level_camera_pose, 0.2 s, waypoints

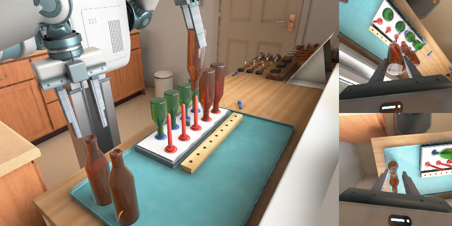R -196 265 455, 4 100 5, 78 -6 62, 50. L 83 147 750, 25 97 0, -22 6 97, 58. Base. Camera 498, -2 47 88, 100 5 0
R451566364504600505578494562050 L521537438525597500478506597058 B500500500

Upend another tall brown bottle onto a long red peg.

R450567363501600501579499562050 L520539438530595507478500597047
